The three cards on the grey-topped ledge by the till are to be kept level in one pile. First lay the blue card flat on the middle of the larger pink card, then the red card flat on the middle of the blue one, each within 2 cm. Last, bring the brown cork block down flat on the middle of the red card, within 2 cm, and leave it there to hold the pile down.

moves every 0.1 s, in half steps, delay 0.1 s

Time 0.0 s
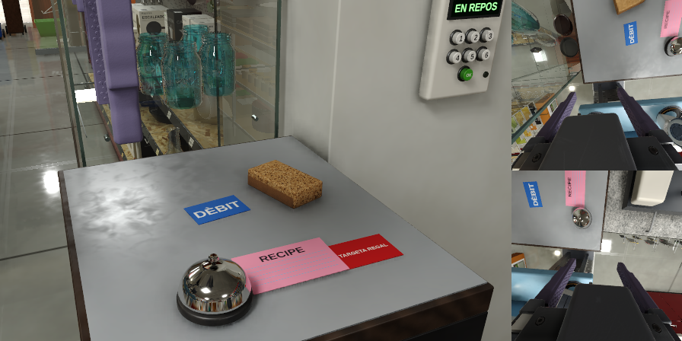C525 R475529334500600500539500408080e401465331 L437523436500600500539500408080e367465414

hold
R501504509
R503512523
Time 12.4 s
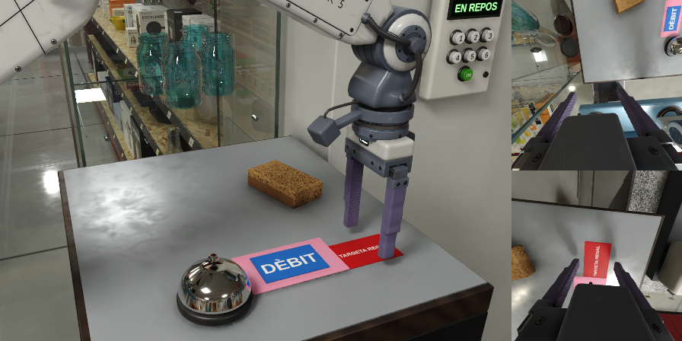C525 R535588385500600500539500408067e472498357 L437523436500600500539500408080e367465414

R500524500
R500514500
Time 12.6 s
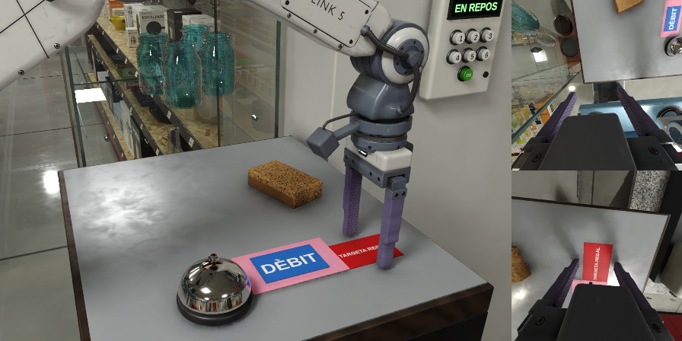C525 R535591385500600500539500408067e473499358 L437523436500600500539500408080e367465414

R500506500500500500483
hold
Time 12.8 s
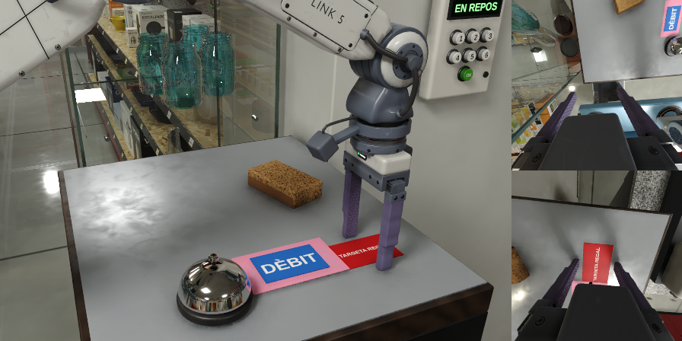C525 R535592385500600500539500408067e473500358 L437523436500600500539500408080e367465414

R500504500
hold
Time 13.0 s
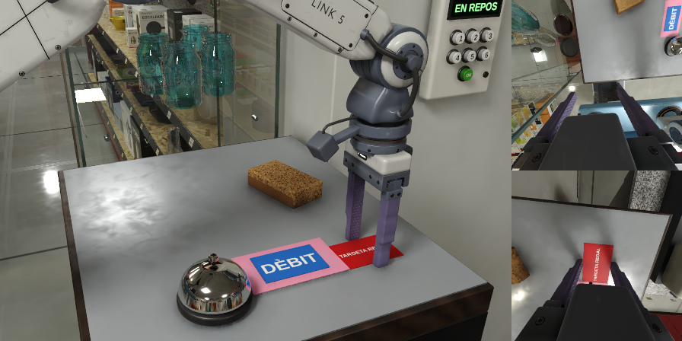C525 R535592385501600500539500408053e473500358 L437523436500600500539500408080e367465414

hold
R498504499500500500496
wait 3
R504502502
R509496504
R509484504
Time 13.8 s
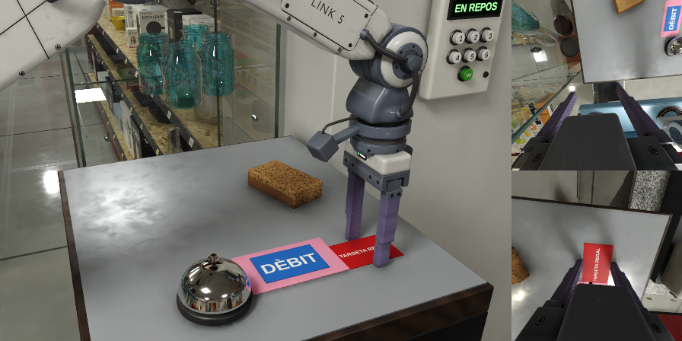C525 R535592385500600500539500408053e473500358 L437523436500600500539500408080e367465414

R502468501
R479450493
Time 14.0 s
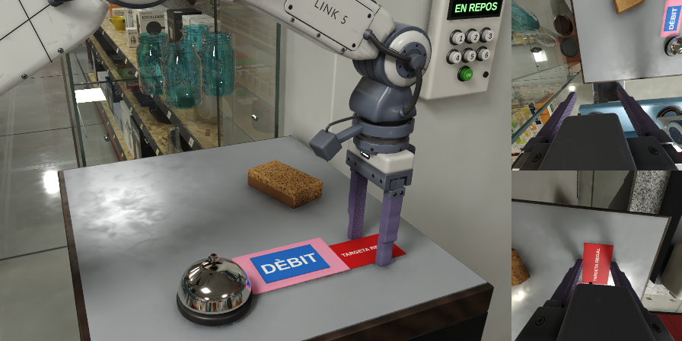C525 R536591385500600500539500408053e474501358 L437523436500600500539500408080e367465414

R454440485
R423450477
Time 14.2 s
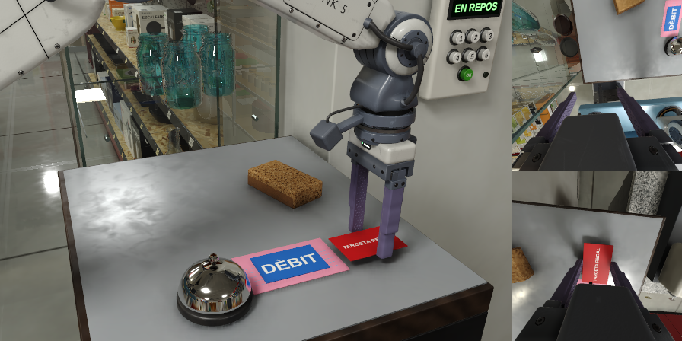C525 R536588385501600500539500408053e472498358 L437523436500600500539500408080e367465414

R401468468
R393490465
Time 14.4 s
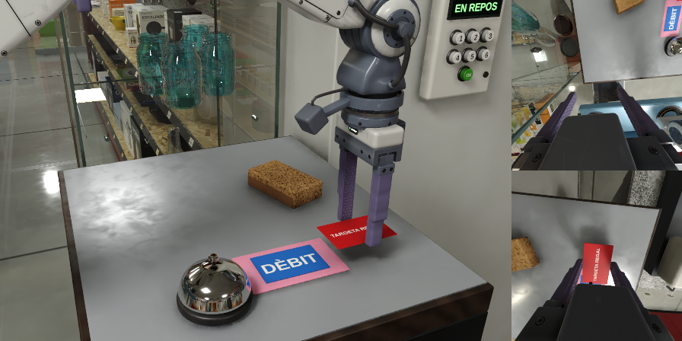C525 R530582383501600500539500408053e467492356 L437523436500600500539500408080e367465414

R401504468
R426514476
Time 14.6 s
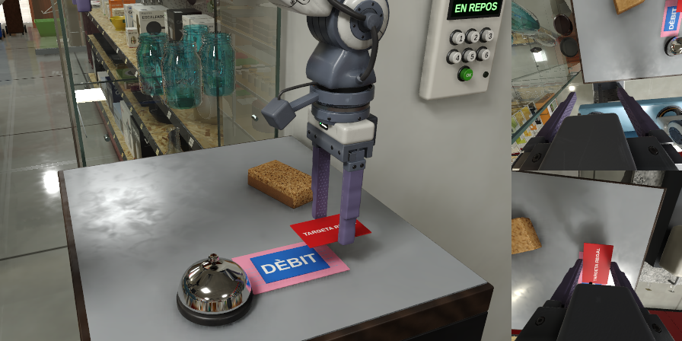C525 R521581380501600500539500408053e460485353 L437523436500600500539500408080e367465414

R452520485
R477516493
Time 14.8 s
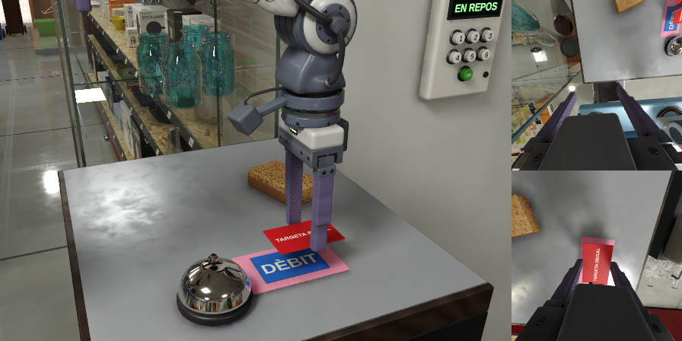C525 R513582378501600500539500408053e455481352 L437523436500600500539500408080e367465414

hold
hold
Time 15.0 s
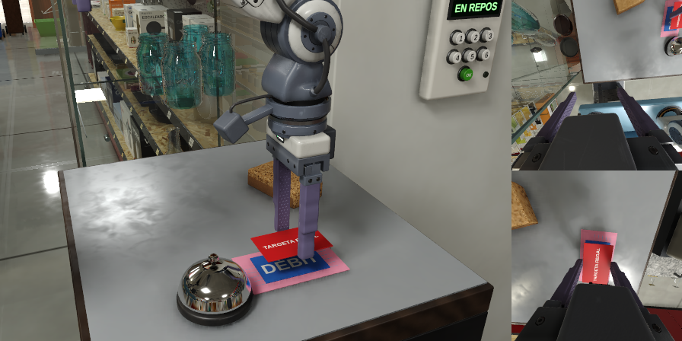C525 R511584377501600500539500408053e454480351 L437523436500600500539500408080e367465414

hold
R502510501
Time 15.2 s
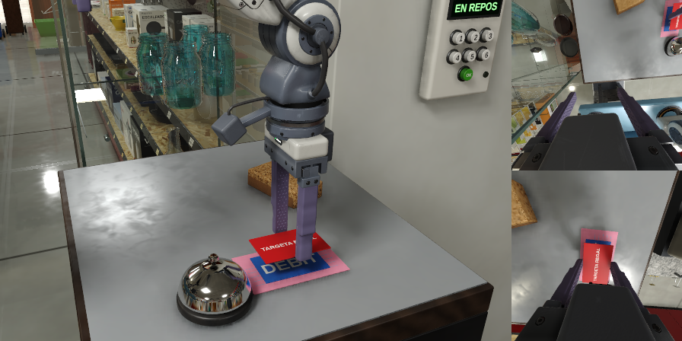C525 R510584377500600500539500408053e454480351 L437523436500600500539500408080e367465414

R502520501500502500500
R502530501
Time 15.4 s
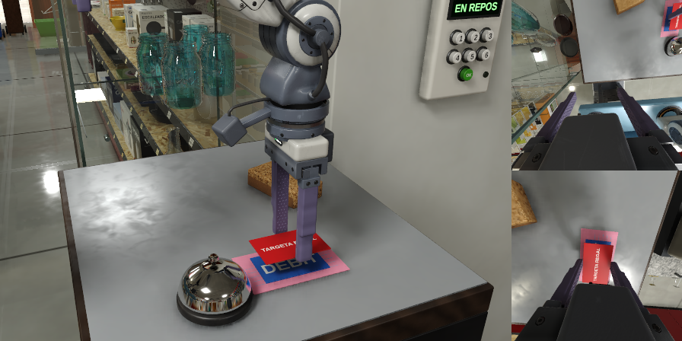C525 R510585377500600500539500408053e455480351 L437523436500600500539500408080e367465414

R502532501
R500526500
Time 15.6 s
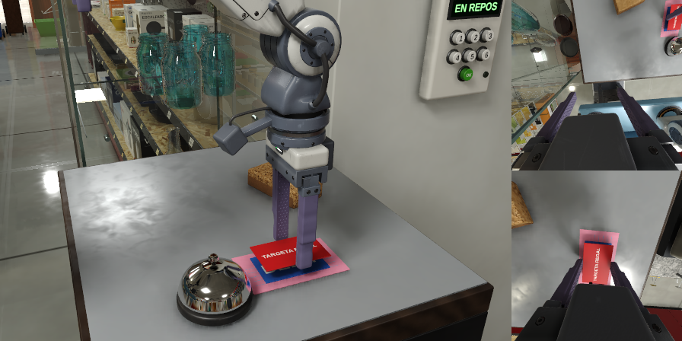C525 R511587377500600500538500408053e456481352 L437523436500600500539500408080e367465414

R500520500
R500510500
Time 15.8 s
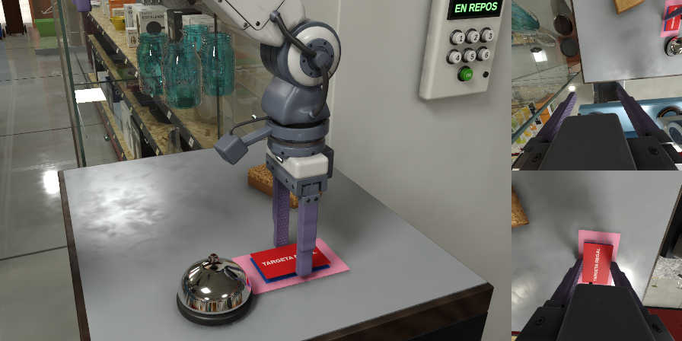C525 R511590377500600500538500408053e457482352 L437523436500600500539500408080e367465414

R500504500500500500511
hold
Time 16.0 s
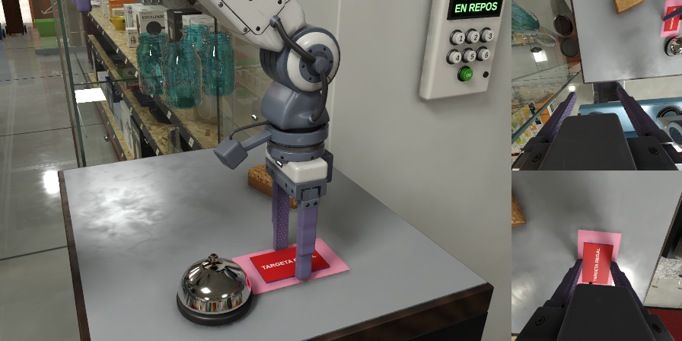C525 R511591377500600500538500408056e458482353 L437523436500600500539500408080e367465414

hold
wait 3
R501484503500500500503
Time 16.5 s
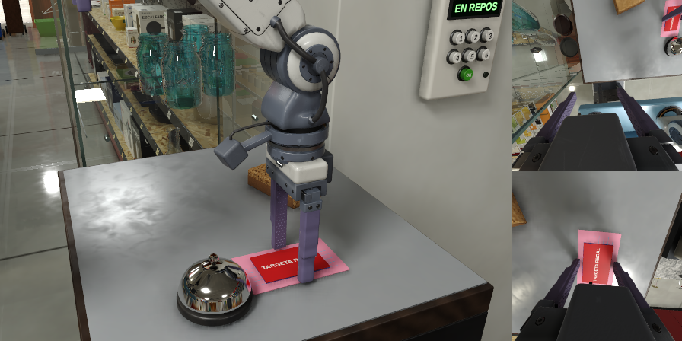C525 R511591377500600500538500408064e458482353 L437523436500600500539500408080e367465414

R500466506500504500507
R501444524500520500500
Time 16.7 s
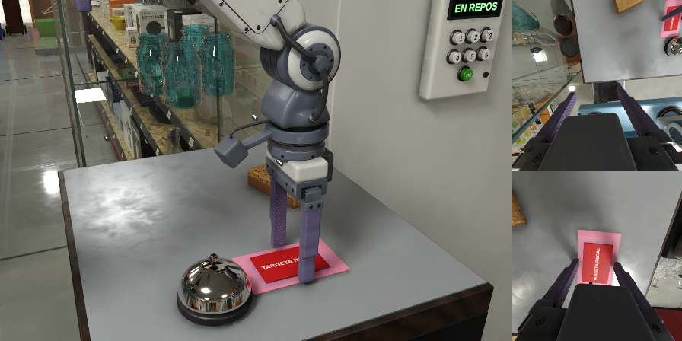C525 R511590377500600500538500408071e457482353 L437523436500600500539500408080e367465414

R498436547500540500500
R500446578500564500500
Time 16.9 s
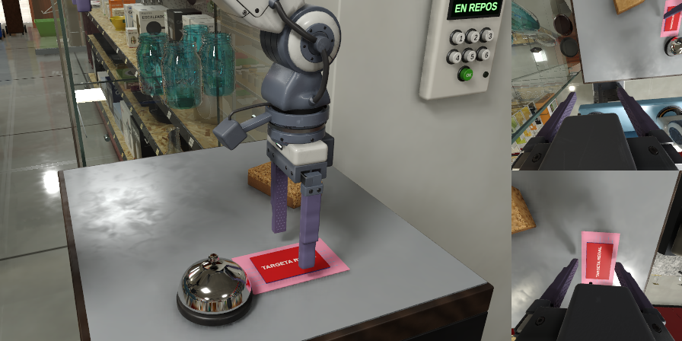C525 R511585379500600500532500405071e456481352 L437523436500600500539500408080e367465414

R499464603500580500504
R500484617499590502500
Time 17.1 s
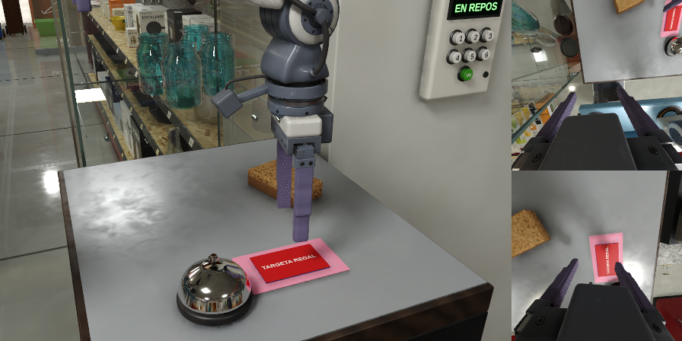C525 R511580386501600500513500401075e454481354 L437523436500600500539500408080e367465414

R500494621500594500500
R500500621502594501500
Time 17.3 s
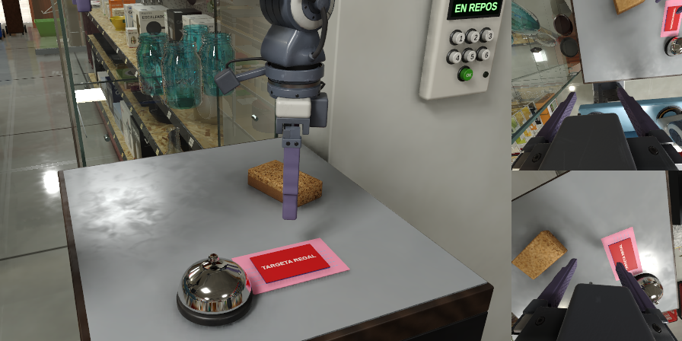C525 R511578397500600499486499401075e455483359 L437523436500600500539500408080e367465414

R500500621502592501500
R500502617502584501500
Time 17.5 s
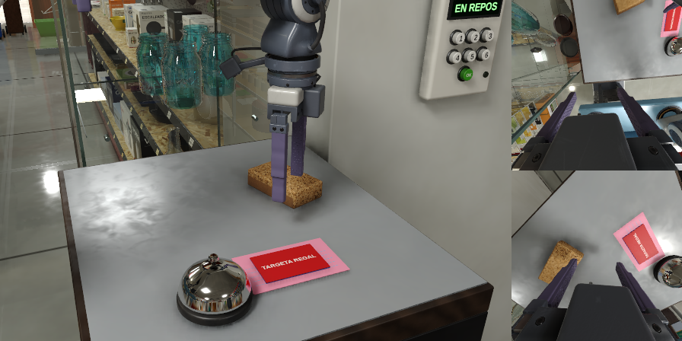C525 R511578407500600500459500409075e456487365 L437523436500600500539500408080e367465414

R499504608500570500503
R498508584501550498500
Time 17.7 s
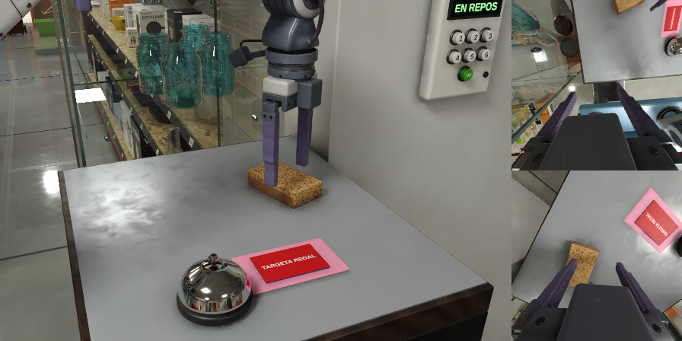C525 R511579417500600500438499422077e458492370 L437523436500600500539500408080e367465414

R498510558501530498500
R500508530
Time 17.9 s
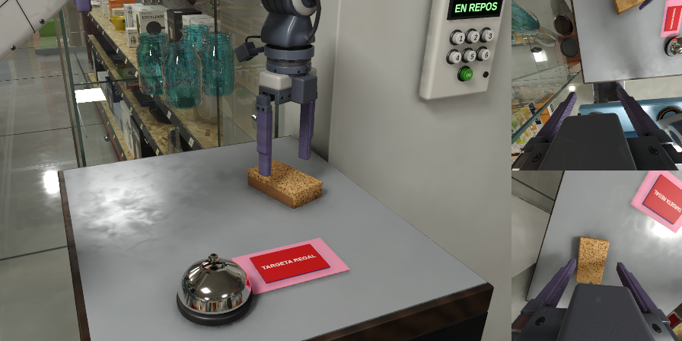C525 R511579424500600499427500432078e459496375 L437523436500600500539500408080e367465414

hold
hold
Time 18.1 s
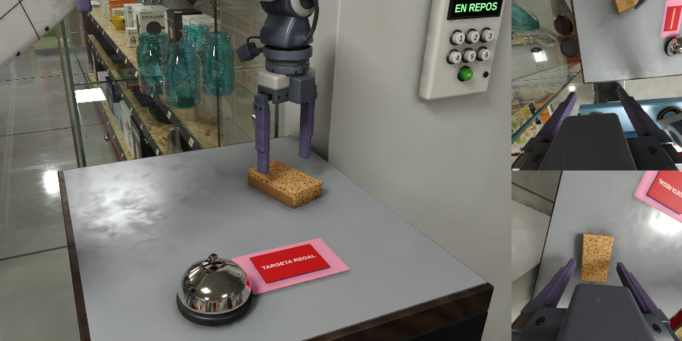C525 R511580427500600500425500434078e459499378 L437523436500600500539500408080e367465414

hold
R500518500500502500500
R500536500
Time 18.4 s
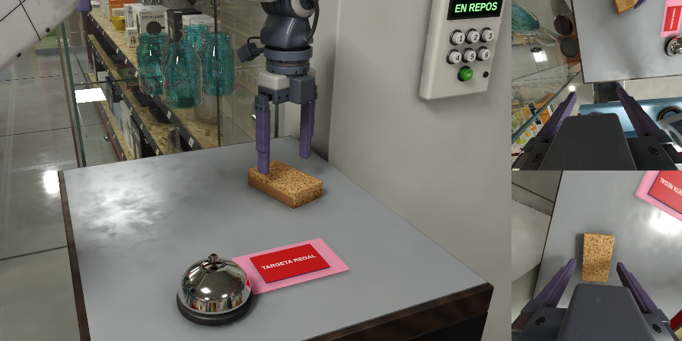C525 R511580427500600500425500434078e459499378 L437523436500600500539500408080e367465414

R498552499
R498550499
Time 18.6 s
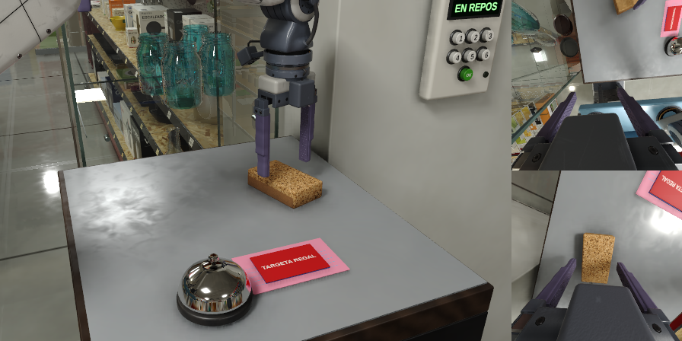C525 R511583427500600500424500435078e460500378 L437523436500600500539500408080e367465414

R498536499
R500518500500500500480
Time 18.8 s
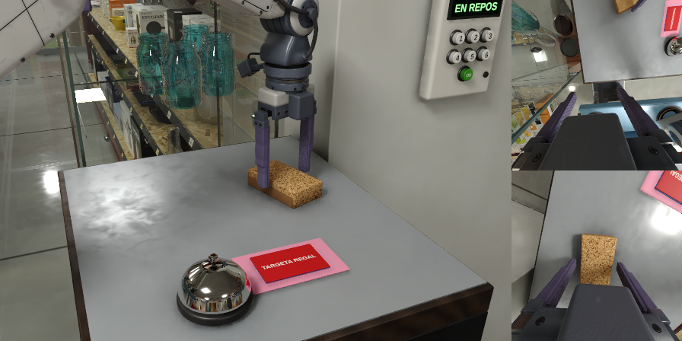C525 R511587427500600500424500435078e460501379 L437523436500600500539500408080e367465414

R500504500
hold
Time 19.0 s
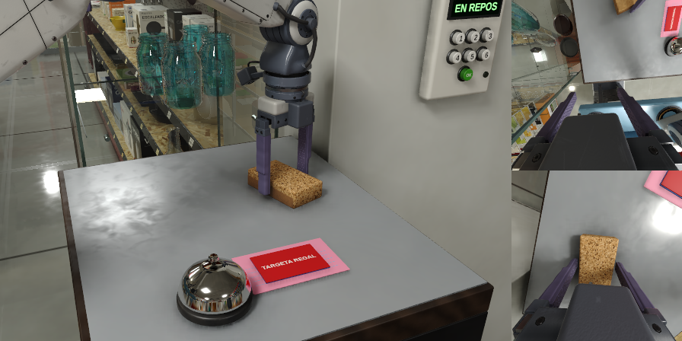C525 R511589427500600500424500435061e461502379 L437523436500600500539500408080e367465414

R500498500
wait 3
R501484498500498500504
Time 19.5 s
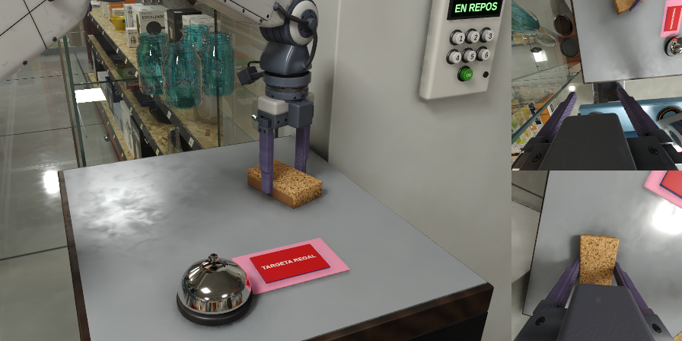C525 R511589427500600500424500435061e461502379 L437523436500600500539500408080e367465414

R500466494500494500500
R499442476502478501500
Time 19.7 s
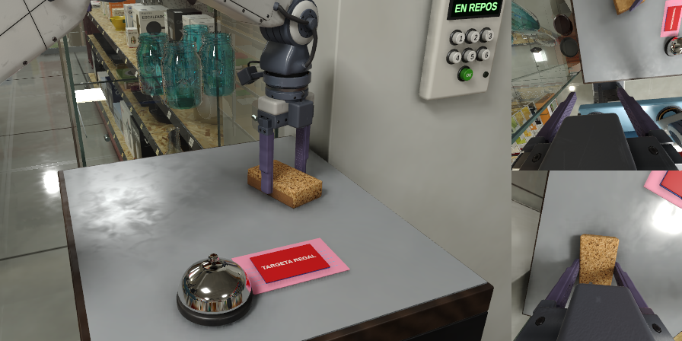C525 R511589427500600499424500435061e461502379 L437523436500600500539500408080e367465414

R499432450502458501500
R499444418500436500500
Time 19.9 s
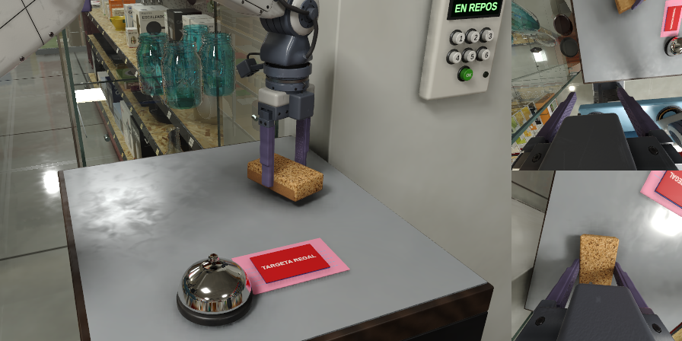C525 R511585426500600500427500432061e460499378 L437523436500600500539500408080e367465414

R499462392500420500500
R500484379498410499500
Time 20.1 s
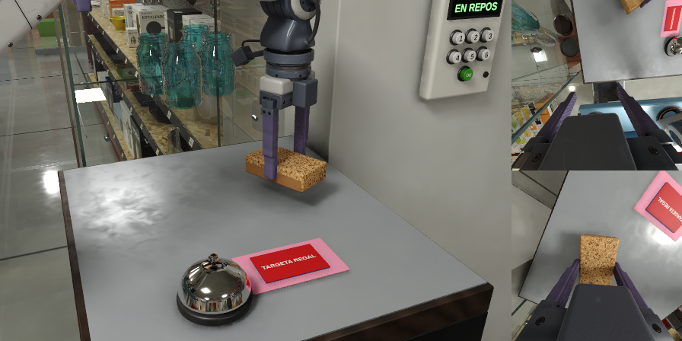C525 R511579420500600501439501420061e458494373 L437523436500600500539500408080e367465414

R500492374500406500500
R500498374497406501500
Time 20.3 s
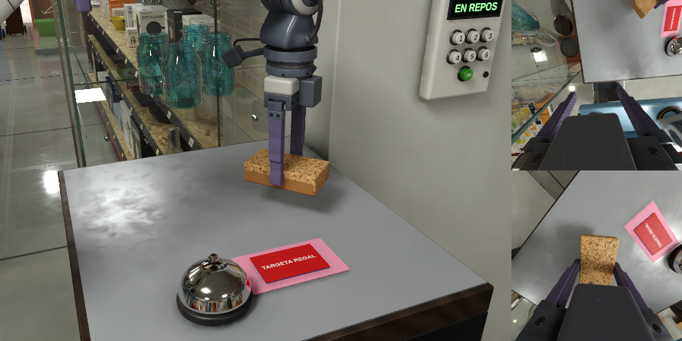C525 R511577410500600501462501407061e456488367 L437523436500600500539500408080e367465414

R498500374497408501500
R497506380498416499500
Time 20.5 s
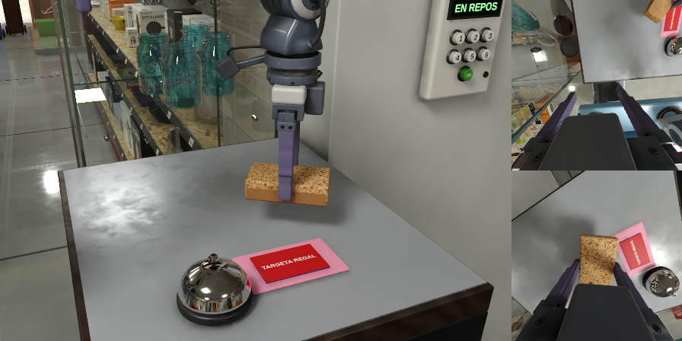C525 R511577399500600501489501401061e455484361 L437523436500600500539500408080e367465414

R499512392500430500500
R500520422500450500500
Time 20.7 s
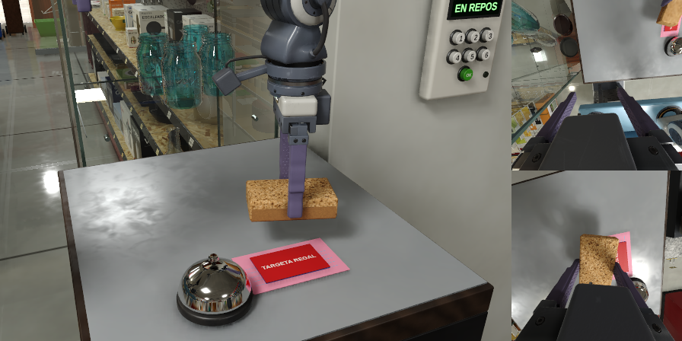C525 R511577388500600500516500401061e453480355 L437523436500600500539500408080e367465414

R500524452500470500500
R498520478498486499500
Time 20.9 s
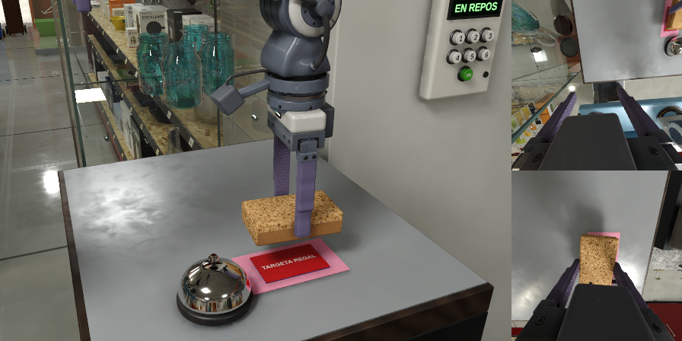C525 R511579380500600501533501405061e453479352 L437523436500600500539500408080e367465414

hold
hold
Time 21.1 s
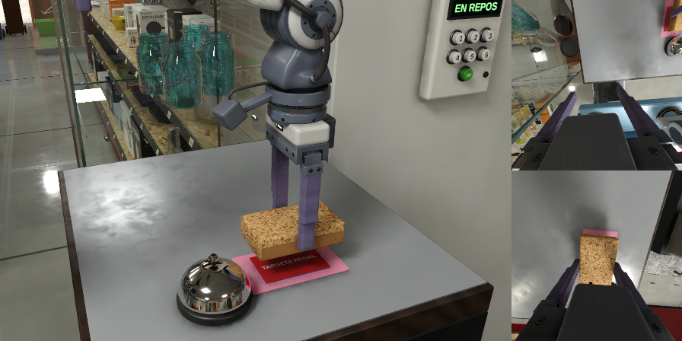C525 R511581377500600500538500408061e453479351 L437523436500600500539500408080e367465414

hold
hold
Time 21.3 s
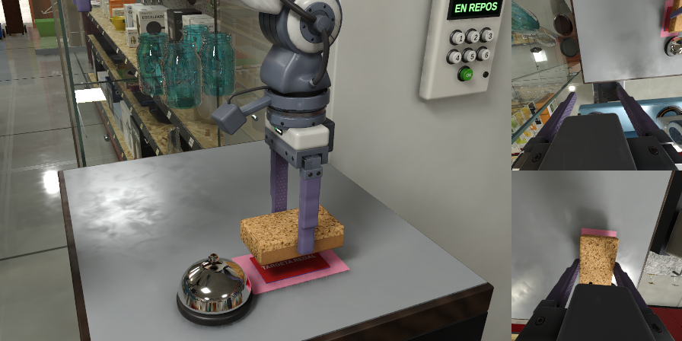C525 R510581377500600500538500408061e453479351 L437523436500600500539500408080e367465414

R502510501
R501520503
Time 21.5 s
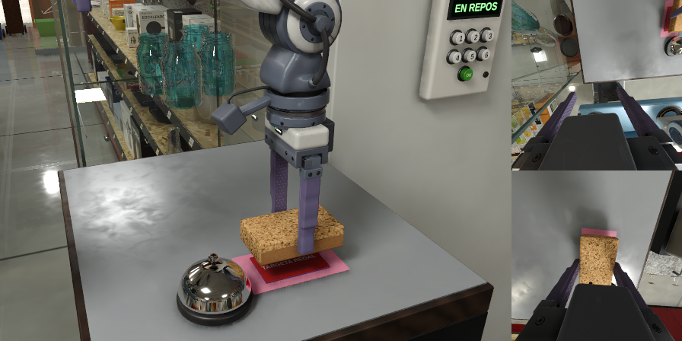C525 R510581377500600500538500408061e453479351 L437523436500600500539500408080e367465414

R499530502
R499530502
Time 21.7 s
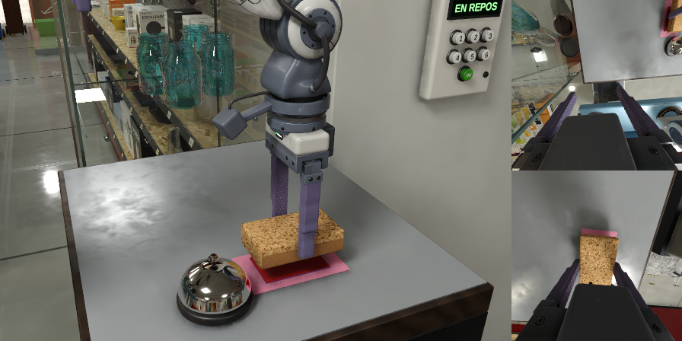C525 R511584377500600500538500408061e455480351 L437523436500600500539500408080e367465414

R498526499
R500520500
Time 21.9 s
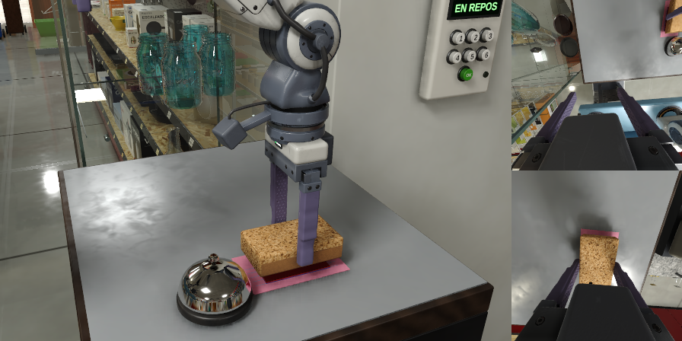C525 R510586377500600500538500408061e455480352 L437523436500600500539500408080e367465414

hold
R500506500500500500515
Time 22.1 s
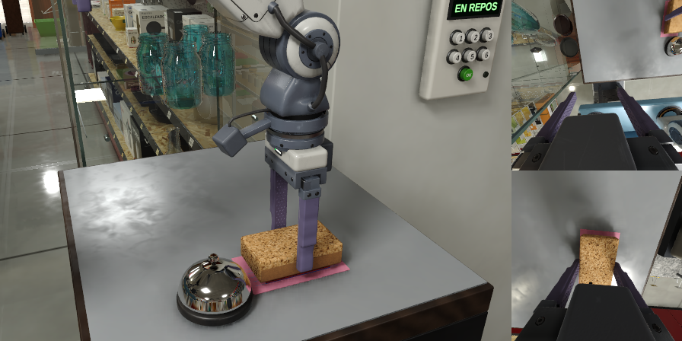C525 R510588377500600500538500408061e456481352 L437523436500600500539500408080e367465414

hold
R500500500
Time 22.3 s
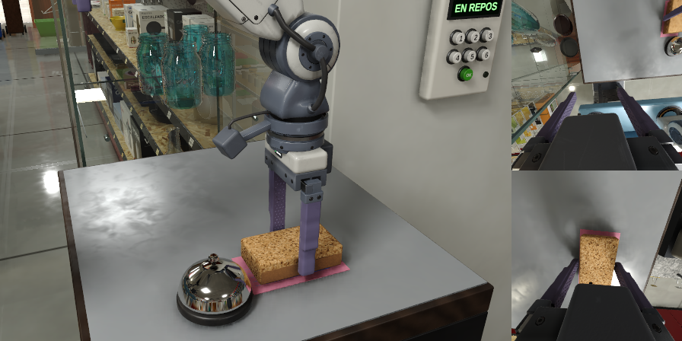C525 R510588377500600500538500408076e456481352 L437523436500600500539500408080e367465414

hold
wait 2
R500484500
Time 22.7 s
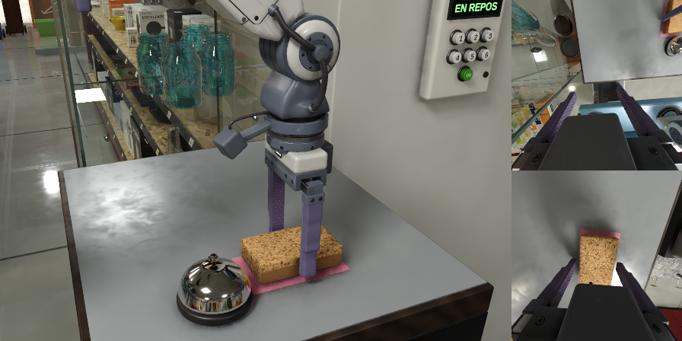C525 R510588377500600500538500408076e456481352 L437523436500600500539500408080e367465414

R500466500
R498436499
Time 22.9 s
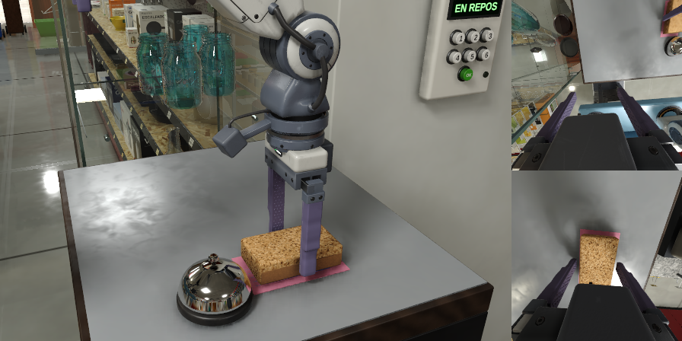C525 R511587377500600500538500408076e456481352 L437523436500600500539500408080e367465414

R494414498500500500504
R485394494
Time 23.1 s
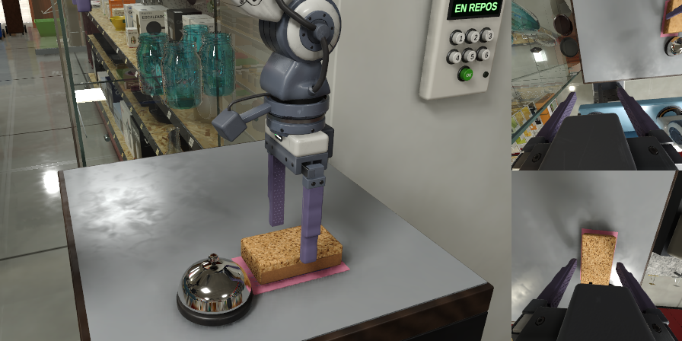C525 R510581377500600500538500408076e454480351 L437523436500600500539500408080e367465414

R471388486
R453398478
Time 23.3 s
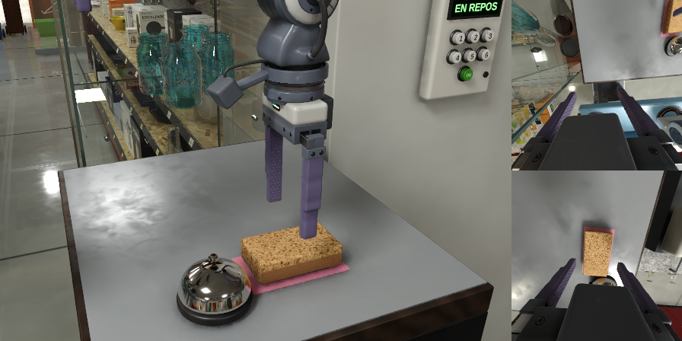C525 R509572377501600500538500408080e450477349 L437523436500600500539500408080e367465414

R442416472
R445444475
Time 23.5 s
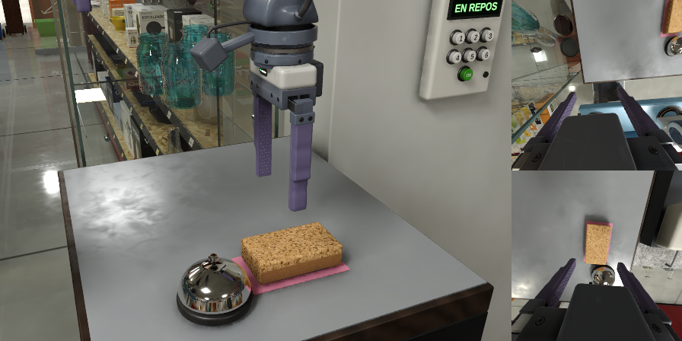C525 R505563375501600500538500408080e444473347 L437523436500600500539500408080e367465414

R458464481
R475484488
